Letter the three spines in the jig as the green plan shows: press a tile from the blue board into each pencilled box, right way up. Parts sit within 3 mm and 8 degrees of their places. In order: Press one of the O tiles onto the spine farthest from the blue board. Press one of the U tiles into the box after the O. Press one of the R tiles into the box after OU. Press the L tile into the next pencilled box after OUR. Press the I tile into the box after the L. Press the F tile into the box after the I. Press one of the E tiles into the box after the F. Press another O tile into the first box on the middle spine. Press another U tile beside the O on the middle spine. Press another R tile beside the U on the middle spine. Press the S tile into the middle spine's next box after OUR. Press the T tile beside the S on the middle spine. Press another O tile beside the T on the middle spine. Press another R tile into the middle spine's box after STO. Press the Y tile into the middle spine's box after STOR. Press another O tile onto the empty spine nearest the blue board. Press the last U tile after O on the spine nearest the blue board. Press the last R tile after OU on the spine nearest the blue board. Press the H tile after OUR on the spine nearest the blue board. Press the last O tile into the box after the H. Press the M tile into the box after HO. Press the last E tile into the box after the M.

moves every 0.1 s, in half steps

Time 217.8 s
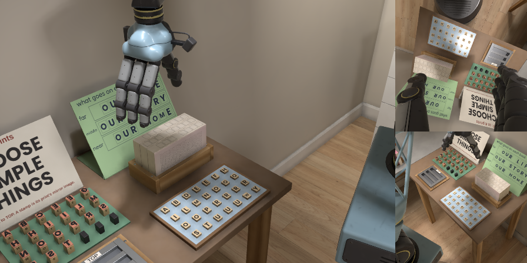C535 R479628465500600500451500413152t500408676i530590678m500590678r470590678e576500442

hold
Ri500503499r500503499
Ri500513494r500513494
Ri500520490r500520490
Ri500528483r500528483
Ri500522485r500522485
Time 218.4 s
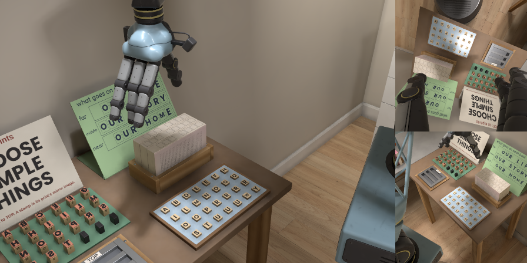C535 R479628465500600500451500413152t500407676i530615665m500590678r470615665e576500442

Ri500512491r500512491
Ri500506495r500506495
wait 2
R502502500t500504500m500497500
R506508501500502500500t500507500m500493500
R513514505500504500500t500510500m500490500
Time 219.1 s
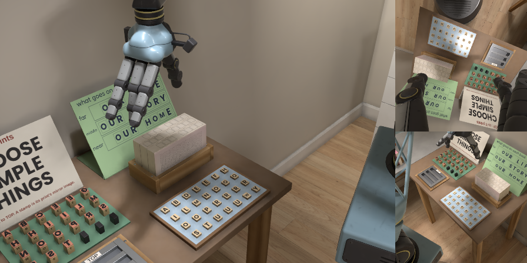C535 R480629465500600500451500413152t500411676i530623658m500586679r470623658e576500442

R519518508500504500500t500510499m500490499
R523524509500504500500t500510499m500490499
R529532510500506500500t500508500m500490500
R534540511500506502500t500507500m500490500
R540544514500504502500t500506500m500489500
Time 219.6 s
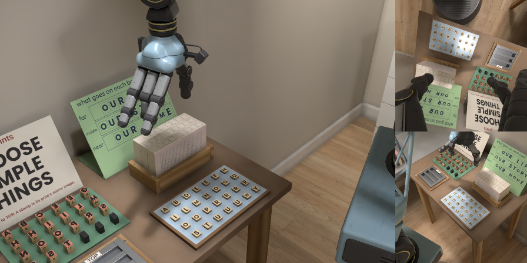C535 R486637467500600500447500415122t500425676i530623658m500570678r470623658e578500443

R544548515500506500500t500507500m500489500
R546550515498506500500t500507500m500489500
R546552515498506500500t500508499m500489500
R545552517500506500500t500508500m500488500
R544554515500506500500t500509499m500488497
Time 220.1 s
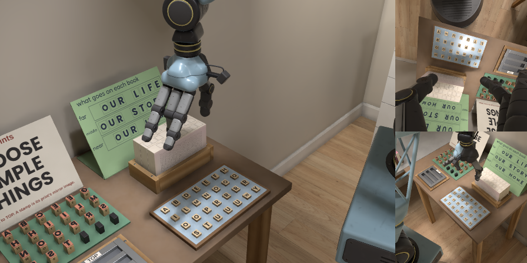C535 R499651472500600499442499418095t500435676i530623658m500553678r470623658e578501447

R542554513500506500500t500509500m500488492
R540556514500508502500t500509500m500489488
R536558513500508502500t500509500m500490485
R533562511500506500500t500509500m500490490
R527564510500506500500t500510496m500490495
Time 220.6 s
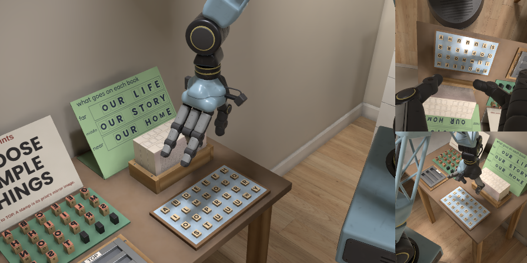C535 R509667475499600498437498422063t500447676i530623658m500534661r470623658e575505454

R523566507500506500500t500511490m500490498
R519566506500506500500t500511485m500490499
R514568503502506500500t500511486m500495500
R508570502502506500500t500510490m500495500
R506566501500506502500t500508496m500496500
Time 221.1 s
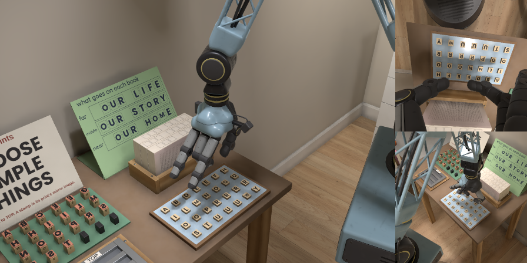C535 R514686477499600498433498426034t500465659i530623658m500522660r470623658e563513462

R504562503500506502500t500506499m500497500
R502554500500504500500t500505501
R498544498500504500500t500506501
R500534500502504500500t500506500
R502528500502504500500t500505500
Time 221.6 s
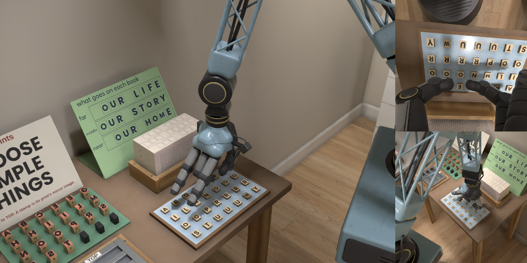C535 R514699477499600498429497429023t500473658i530623658m500520660r470623658e553522467

R500520500t500502500
R500512500t500503498i500499500m500493497r500499500
R500506500t500501500i500501499m500499500r500501499
Rt500502499m500498499
R500502500t500502501i500505496m500503502r500505496
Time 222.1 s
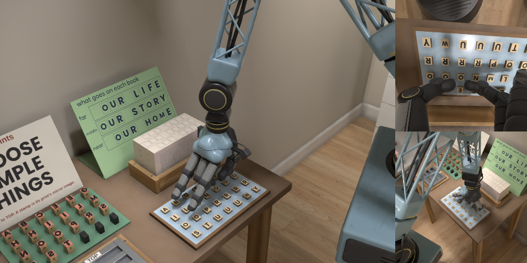C535 R514703477498600498428498430017t500477657i530621660m500517659r470621660e550524467

hold
Ri500502498m500502501r500502498
hold
hold
R500512500
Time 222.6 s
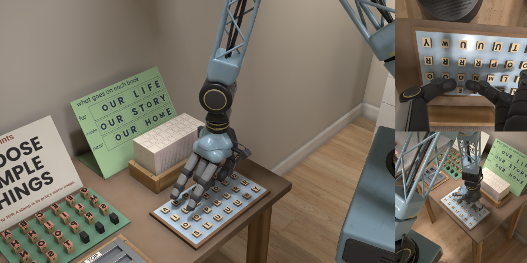C535 R514703477498600498429498430017t500479658i530624657m500519660r470624657e549524467

R500526498
R498528498
R500520500t500502500m500498500
R502512500t500505500m500495500
Rm500495500
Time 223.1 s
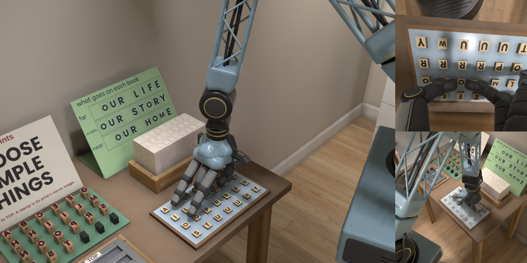C535 R514709477499600499428498430011t500482657i530624657m500516660r470624657e545528468

R500506498t500504501m500495500
Rt500498500m500499499
Rt500500499i500497502m500496498r500497502
R500506500i500493506r500493506
Ri500493506r500493506
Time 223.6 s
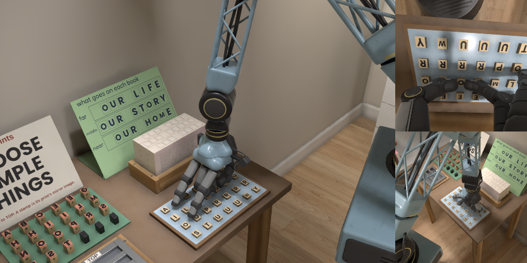C535 R514709477499600499429498430010t500482657i530622659m500515660r470622659e545528468

R500504500i500492506r500492506
Ri500492506r500492506
hold
Rt500502500i500492506r500492506
R502498500
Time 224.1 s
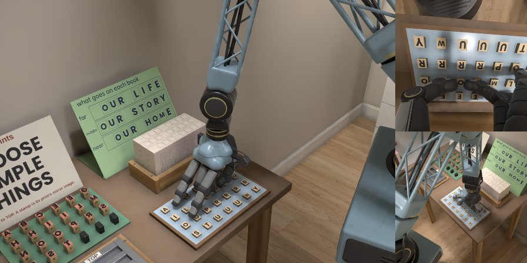C535 R513709476497600498429496430010t500482657i530617663m500515660r470617663e546528469

R502486502
R497468504500500498500i500492505m500496498r500492505
R487448503500500500500
R474428509500502502500t500503499i500495503m500496499r500495503
R465416513498500502500
